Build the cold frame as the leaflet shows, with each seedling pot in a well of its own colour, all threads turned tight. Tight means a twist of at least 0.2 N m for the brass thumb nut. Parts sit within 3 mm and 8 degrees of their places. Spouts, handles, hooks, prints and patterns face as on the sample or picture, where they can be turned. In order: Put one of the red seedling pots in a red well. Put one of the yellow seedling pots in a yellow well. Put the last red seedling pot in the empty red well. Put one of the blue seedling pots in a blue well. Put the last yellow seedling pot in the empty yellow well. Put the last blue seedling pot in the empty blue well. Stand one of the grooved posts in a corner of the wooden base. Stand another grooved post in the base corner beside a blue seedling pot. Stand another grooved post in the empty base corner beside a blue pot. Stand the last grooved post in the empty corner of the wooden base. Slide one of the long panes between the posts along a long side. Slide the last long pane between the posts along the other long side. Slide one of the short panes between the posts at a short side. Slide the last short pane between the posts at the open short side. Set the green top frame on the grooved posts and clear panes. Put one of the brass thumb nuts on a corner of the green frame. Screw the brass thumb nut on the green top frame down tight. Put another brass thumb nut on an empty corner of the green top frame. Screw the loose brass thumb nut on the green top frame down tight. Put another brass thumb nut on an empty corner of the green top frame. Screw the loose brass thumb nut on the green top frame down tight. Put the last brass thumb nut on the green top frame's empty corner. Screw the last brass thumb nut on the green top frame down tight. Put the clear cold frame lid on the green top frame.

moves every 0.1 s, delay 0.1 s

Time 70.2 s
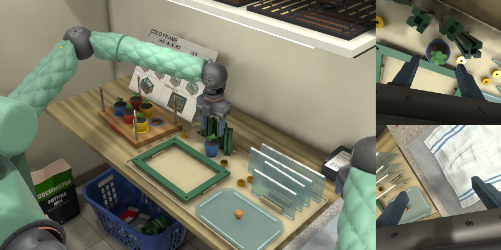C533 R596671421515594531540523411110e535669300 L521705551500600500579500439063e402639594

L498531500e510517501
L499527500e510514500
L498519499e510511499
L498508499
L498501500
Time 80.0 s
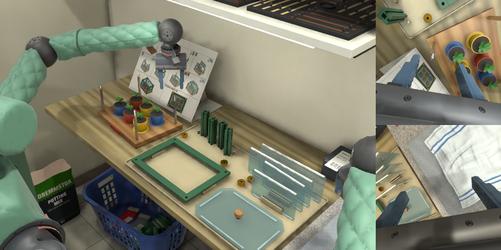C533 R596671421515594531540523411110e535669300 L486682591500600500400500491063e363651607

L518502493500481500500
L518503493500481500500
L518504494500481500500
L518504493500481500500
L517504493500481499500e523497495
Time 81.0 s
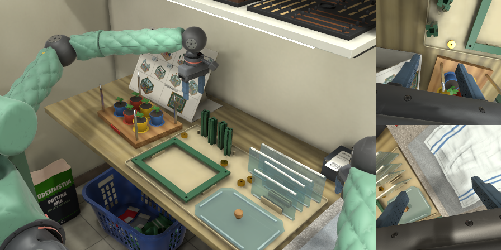C533 R596671421515594531540523411110e535669300 L507687585500600499429499429063e382649603

L522513492500483500500e528502492
L520517492500487500500
L512517495501493499500
L505513497
hold
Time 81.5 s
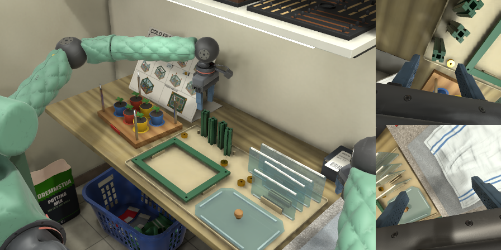C533 R596671421515594531540523411110e535669300 L516696582500600500444500417063e390651601

L499499500
hold
hold
hold
hold
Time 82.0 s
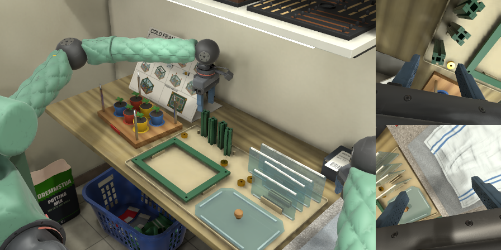C533 R596671421515594531540523411110e535669300 L516696581500600500444500417063e390651601

L499499501
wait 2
L498498500
hold
L498500500500500500477
L498507500500499500500
L498515499499498500500
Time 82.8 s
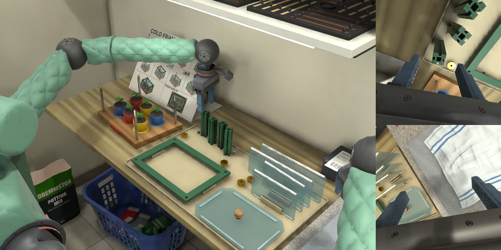C533 R596671421515594531540523411110e535669300 L516697582500600500444500417049e390652601

L498524500499498500500e506512501
L498530500
L498527500
L498518499
L498507500
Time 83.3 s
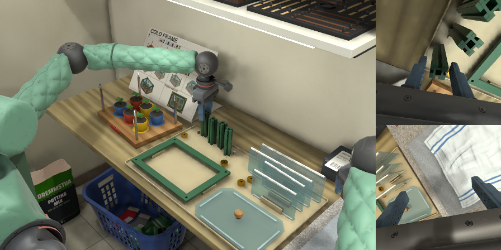C533 R596671421515594531540523411110e535669300 L516710582500600499446499416040e390658603

hold
L499498500
hold
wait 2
L498499500500500500460
hold
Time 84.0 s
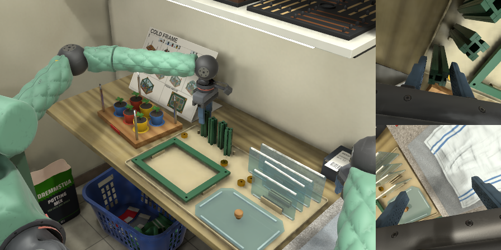C533 R596671421515594531540523411110e535669300 L516711581500600499446500416040e390658603

hold
hold
hold
hold
L499494500
L499486500
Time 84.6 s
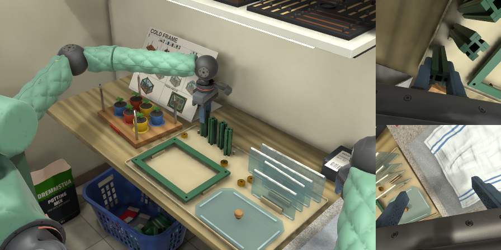C533 R596671421515594531540523411110e535669300 L516710581500600499446499416023e390658603

L499476500
L498468500e509485494
L497459501
L495449503
L490447508500499500500
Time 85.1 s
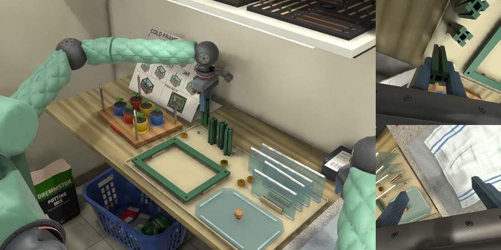C533 R596671421515594531540523411110e535669300 L515693582500600499446500416023e390650601

L483448515500497500500e494481497
L476456522500493500500e487482499
L470462528500488500500e481488502
L468474530500484500500e478495504
L468482530500482500500e478496504
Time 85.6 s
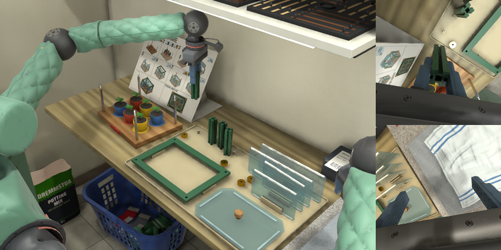C533 R596671421515594531540523411110e535669300 L503672593500600499460500408023e378642602

L467487530500481501500e477498504
L468492529500481501500e478501504
L468494529500481500500e478502504
L467496529501481500500
L467498529501481500500
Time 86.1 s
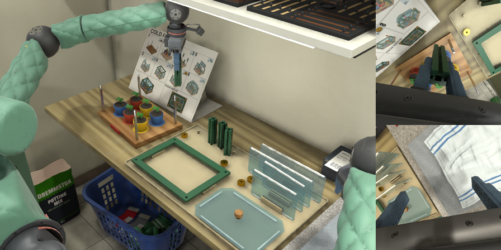C533 R596671421515594531540523411110e535669300 L486668609500600500494500400023e362641604

L468499530500481500500
L468499530500481500500e480505503
L467499530500481500500e479503502
L468499529500482500500e481505502
L467499530500481500500e482507502
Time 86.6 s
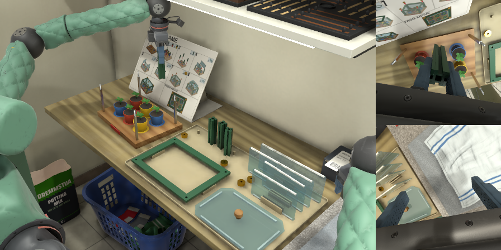C533 R596671421515594531540523411110e535669300 L470668624500600500528500404023e347644606

L468500530500481500500e482505501
L467500530500481500500e483506501
L467501530500482500500e484507501
L465503532500484500500e482507500
L469504528501489500500
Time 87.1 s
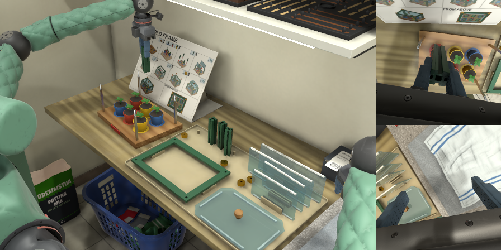C533 R596671421515594531540523411110e535669300 L453669640500600499558499419023e335647605

L477506520501495500500
L487505511
hold
L499499500500500500500
hold
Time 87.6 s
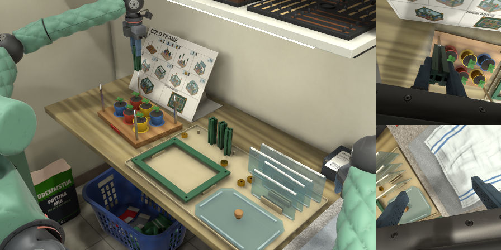C533 R596671421515594531540523411110e535669300 L446672646500600500562500421023e330649605

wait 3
L499498499
hold
hold
L499499499
hold
hold
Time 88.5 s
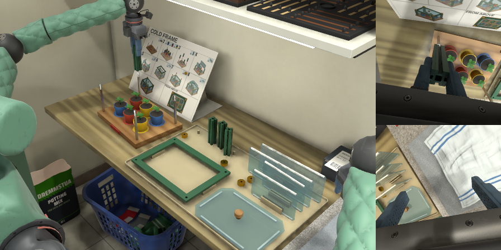C533 R596671421515594531540523411110e535669300 L446671646500600500562500421023e330649605

L499503499
L499507499
L498509500
L498508500
L498509500
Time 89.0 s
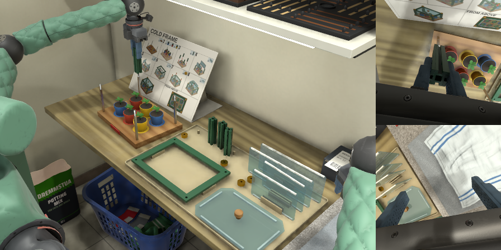C533 R596671421515594531540523411110e535669300 L446675645500600500562500421023e329651606

L499509500
L499509500
L499509499
L499511499e504502501
L499515499e503502501
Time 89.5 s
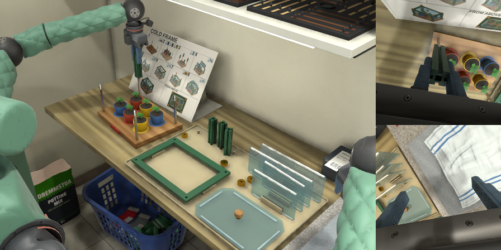C533 R596671421515594531540523411110e535669300 L446681645500600500562500421023e329653606

L498522500
L499529500
L499532500
L499532499
L498530499
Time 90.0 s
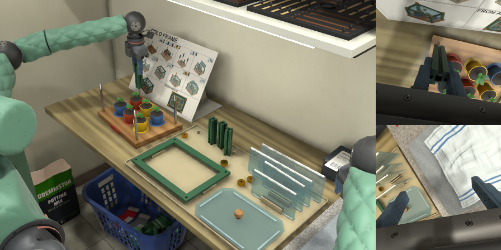C533 R596671422515594531540523411110e535669300 L446696645500600500562500421023e327658607

L499528499e504508502
L499521499e506505502
L499513499e507503502
L499506499
hold
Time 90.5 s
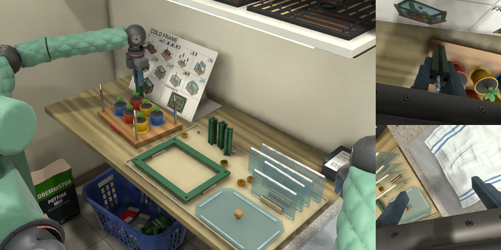C533 R596671421515594531540523411110e535669300 L446706645500600500562500421023e325661607

hold
L499499500
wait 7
L499499500500500500517
hold
hold
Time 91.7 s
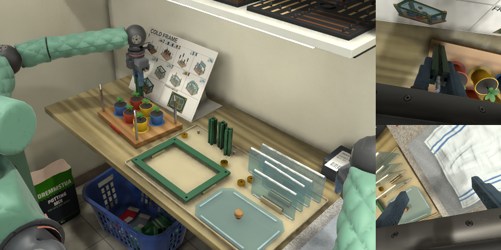C533 R596671421515594531540523411110e535669300 L446706645500600500562500421037e326661607

hold
L499496499
L499488499
L499477499
L500463498
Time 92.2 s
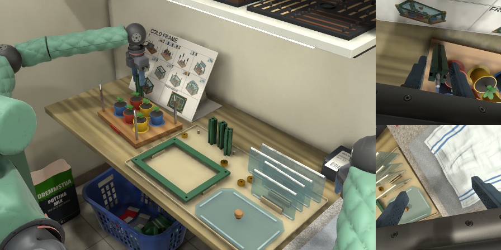C533 R596671421515594531540523411110e535669300 L446702645500600500562500421040e326659607

L504452495e515482499
L512451486500499500500
L520456476500498500500
L529469467500497500500
L534481462500495500500e535485500
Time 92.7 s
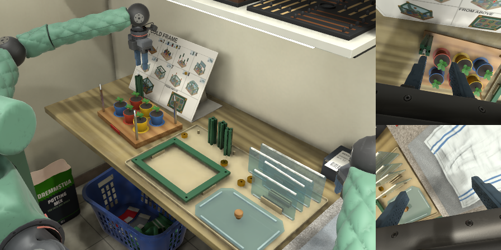C533 R596671421515594531540523411110e535669300 L455680636500600500564500423040e334651606

L537492459500493500500e535486499
L538498457500491500500e537489499
L537503457500491500500e537493499
L536506458499492500500e539495499
L537508459499492499500e540496498
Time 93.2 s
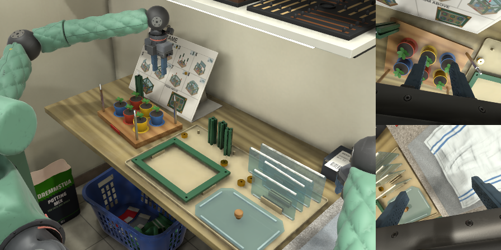C533 R596671421515594531540523411110e535669300 L475680615499600500574500433040e350645606

L537508459500491499500e541496497
L536508459500491500500e542496495
L536508459500492500500e544497494
L537509458500492500500e544499493
L536508460500492499500e546497491
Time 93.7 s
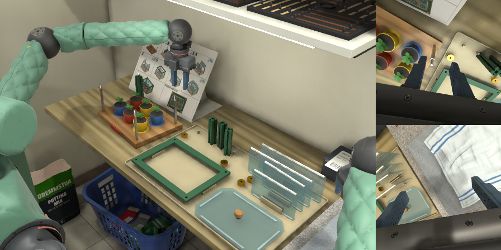C533 R596671421515594531540523411110e535669300 L496685594499600500584501445040e370642604

L537508458500491499500e547497489
L537507458500491499500e548497487
L536508459499492500500e548499486
L535508460499492500500e549500484
L536509459500492499500e549501482
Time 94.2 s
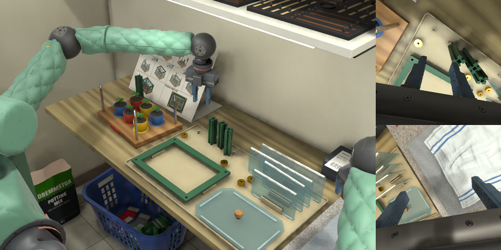C533 R596671421515594531540523411110e535669300 L518690570499600500592500461040e392639597

L536509460500492499500e548502481
L535509460500494499500e548502479
L531508464500496500500
L522507473500498500500
L514506483
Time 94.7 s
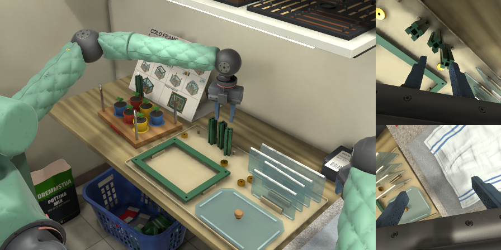C533 R596671421515594531540523411110e535669301 L534695553499600500595501468040e412639588

L505503493
hold
hold
hold
L499507500500500499500
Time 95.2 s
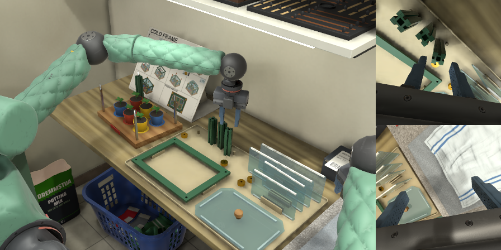C533 R596671421515594531540523411110e535669300 L535696551500600500595500468040e414640588

L499516500
L498526501
L498529501e508516501
L498526500e507513500
L499517500
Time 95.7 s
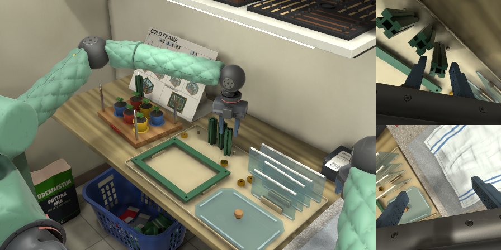C533 R596671421515594531540523411110e535669300 L536709551500600500595500468040e414645589

L499507500
hold
hold
L498499500500500499460
hold
L499499500500500500500
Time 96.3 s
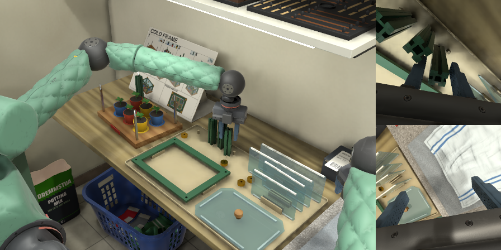C533 R596671421515594531540523411110e535669300 L536711551501600500595499468040e414646590

L499498500
hold
hold
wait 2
R498495500 L499496500
R498489500e503491505 L499490500e507495497
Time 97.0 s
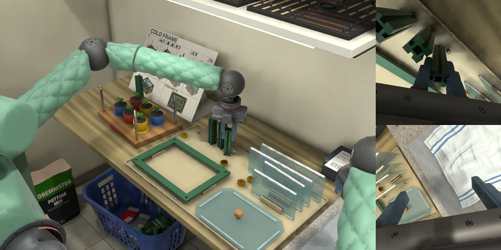C533 R596671421515594531540523411110e535669300 L536711551501600500595499468023e414646590

R498481500e504482505 L498481500e507487497
R498474500e504477505 L498473500e506481497
R498473500e504478506 L498473500e507482497
R499476500e504478505 L499476500e507483497
R499479500e503478504 L499479500e508484497
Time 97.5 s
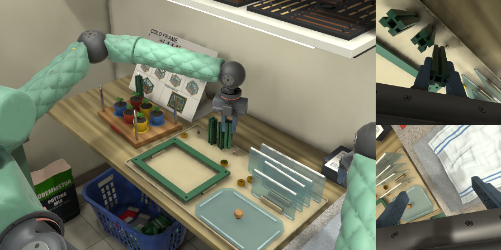C533 R596660421515594531540523411110e536658301 L536701551501600500595499468023e414636590

R499484500e502480503 L499484500e508486498
R498491500
R498497500
hold
hold
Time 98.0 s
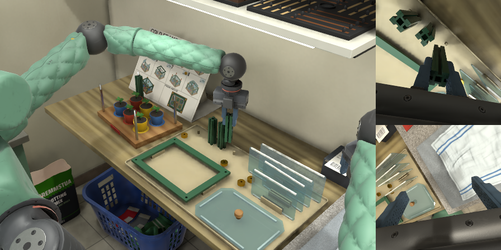C533 R596656421515594531540523411110e535654300 L536696551501600500595499468023e414631590

hold
L498488500
L497477500
L495463502
L491455504e498483495
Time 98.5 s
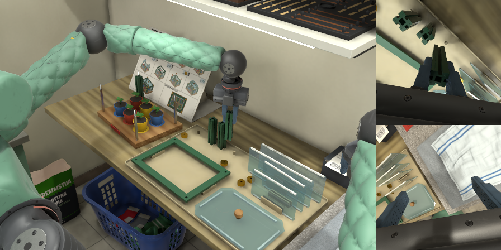C533 R596656421515594531540523411110e535654300 L535690551501600500595499468023e413628589

L480456511e486482501
L467463518500501500500e475488509
L457477523500503500500e466496515
L452486526500505500500e462502517
L451494527499507501500e460507518
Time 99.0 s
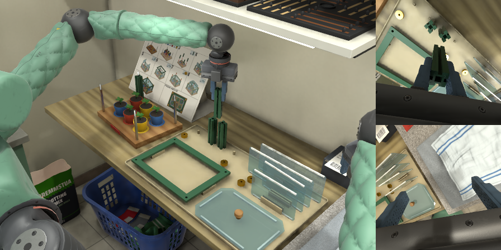C533 R596656421515594531540523411110e535654300 L521673559501600500594499466023e395621595

L451495527499508501500e459508517
L451497526500508500500e459508515
L451497526501507500500e458509513
L449497527500507500500e456510512
L450497526500508501500e457511510
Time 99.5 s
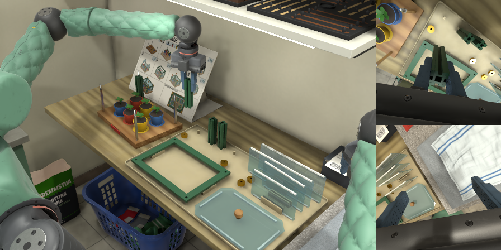C533 R596656421515594531540523411110e535654300 L493671574501600500588499452023e368625603

L449497527500508501500e456512509
L451497526500507501500e458513507
L450496527500508500500e455513505
L451497527500508500500e457513503
L450497527500508500500e456513501
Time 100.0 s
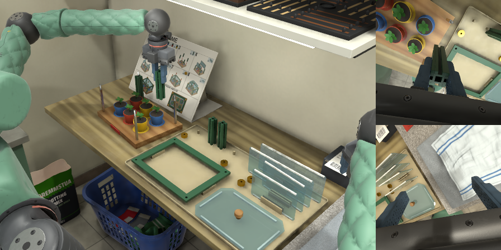C533 R596656421515594531540523411110e535654300 L469670586501600500580499441023e341631606

L450497526500507501500e458515500
L450497526500507501500e459515498
L451497527500507500500e459514496
L451497526500508500500e460516495
L450497527500508500500e459515493
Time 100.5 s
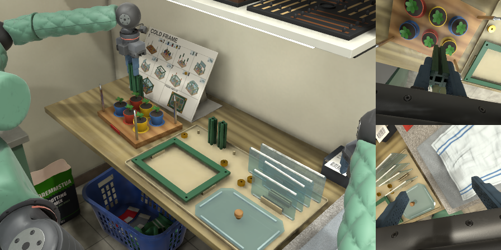C533 R596656421515594531540523411110e535654300 L443669600501600500572499430023e316639604

L450498527500507501500
L450498527500507501500
L452500526500505500500
L457502523500503500500
L468505516
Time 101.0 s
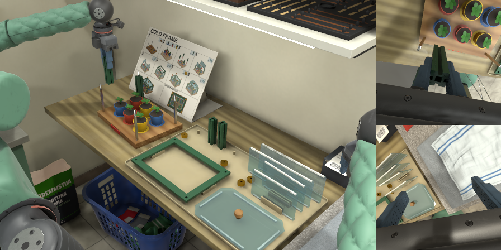C533 R596655421515594531540523411110e535654300 L418669614501600499563499423023e295649598

L480506510
L491504504
hold
hold
hold
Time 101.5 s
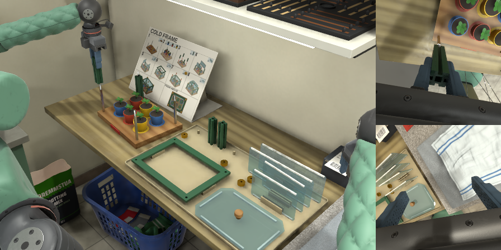C533 R596656422515594531540523411110e535654301 L411672618500600500563500422023e291651596

hold
hold
L500502500
L501506500
L501508500500501500500
L500508500
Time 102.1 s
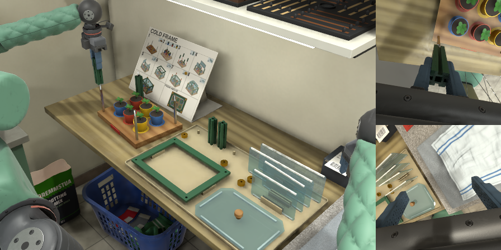C533 R596655421515594531540523411110e535654301 L411674618500600500563500422023e291652596

L499509500
L499509499
L499508499
L499509499
L499512500
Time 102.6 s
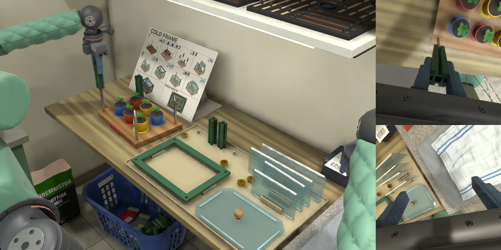C533 R596655421515594531540523411110e535654300 L411679618500600500562500422023e290653596

L499516500e500499500
L499523500
L499527499
L499531499
L499532499
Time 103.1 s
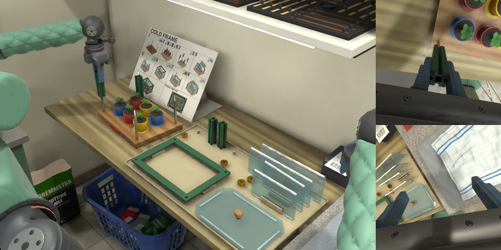C533 R596655421515594531540523411110e535654301 L411691618500600500562500422023e288656595

L499531500
L499528500
L499520499
L500513499
hold
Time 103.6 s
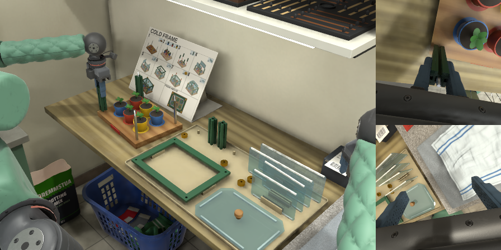C533 R596655421515594531540523411110e535654301 L411705618500600500562500422023e287659595

hold
hold
L499499500500500500517
hold
hold
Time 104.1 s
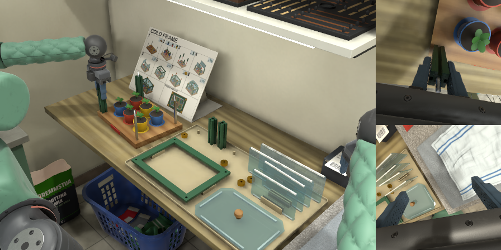C533 R596656421515594531540523411110e535654301 L411706618500600500562500422040e287659595

L499499499
L499494499
L499485499
L500472499
L502460498e510488504
L509454495500501500500e517484507
